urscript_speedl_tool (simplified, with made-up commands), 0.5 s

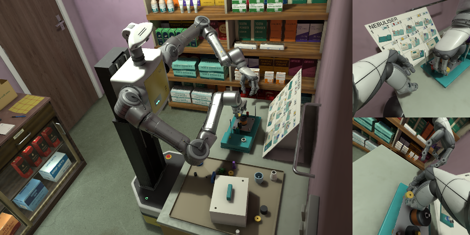R 161 1117 1252, 0 100 0, 51 0 86, 17, tips 16 33 134, 25 67 135, 7 67 135, -11 46 60. L 238 1060 1373, -16 93 -34, -75 11 65, 32, tips 15 -27 134, 25 -74 136, 7 -75 135, -11 -43 71. Base. Camera 1168, -12 65 75, 98 18 0

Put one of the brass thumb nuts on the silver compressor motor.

right: speedl(in_tool([-0.001, 0.000, -0.006, 0.00, 0.00, 0.00]), a=5)
right: rq_move(196)
right: set_thumb([0.002, -0.032, 0.006])
right: set_index([0.002, 0.019, 0.004])
right: set_middle([0.000, 0.020, 0.004])
right: set_ring([0.000, 0.000, 0.000])
left: speedl(in_tool([0.002, -0.001, 0.001, -0.01, 0.00, 0.02]), a=5)
left: rq_move(178)
left: set_thumb([0.000, 0.000, 0.000])
left: set_index([0.000, 0.000, 0.000])
left: set_middle([0.000, 0.000, 0.000])
left: set_ring([0.000, 0.000, 0.000])
set_base([0.000, 0.000, 0.000])
